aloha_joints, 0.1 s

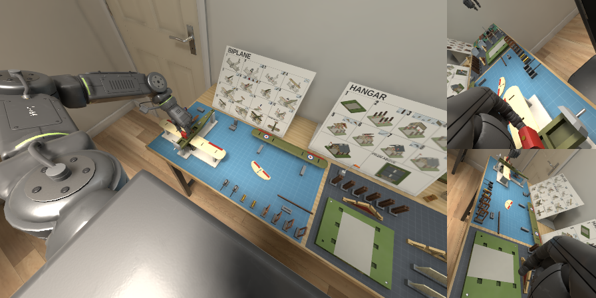R joints 80 114 -86 113 126 -68 -70, 300 -447 1044, 0 0 -100, 50 86 0, 28, tips 12 12 105, 13 67 105, 5 37 62, -9 34 55, -18 33 50. L joints 78 85 -102 95 128 -65 -97, 378 397 920, 0 0 -100, -1 100 0, 12, tips 12 -22 104, 13 -57 105, 6 -38 53, -8 -35 48, -18 -35 43. Torso joints 772. Base. Head 32 56. Camera 111 38 1430, 47 30 -83, 54 -84 0
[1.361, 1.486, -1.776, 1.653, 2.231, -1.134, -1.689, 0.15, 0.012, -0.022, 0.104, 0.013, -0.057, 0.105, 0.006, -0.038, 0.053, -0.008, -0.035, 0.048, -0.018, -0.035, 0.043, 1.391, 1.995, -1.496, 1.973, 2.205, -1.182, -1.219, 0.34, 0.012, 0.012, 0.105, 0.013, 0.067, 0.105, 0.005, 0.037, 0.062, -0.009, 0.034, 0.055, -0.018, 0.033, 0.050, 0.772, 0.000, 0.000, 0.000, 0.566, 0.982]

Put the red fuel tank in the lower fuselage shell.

[1.351, 1.479, -1.780, 1.638, 2.232, -1.130, -1.704, 0.00, 0.013, -0.031, 0.102, 0.014, -0.048, 0.103, 0.006, -0.038, 0.053, -0.008, -0.035, 0.048, -0.018, -0.035, 0.043, 1.391, 1.996, -1.496, 1.973, 2.205, -1.182, -1.220, 0.35, 0.012, 0.012, 0.105, 0.013, 0.067, 0.105, 0.005, 0.037, 0.062, -0.009, 0.034, 0.055, -0.018, 0.033, 0.050, 0.772, 0.000, 0.000, 0.000, 0.566, 0.982]
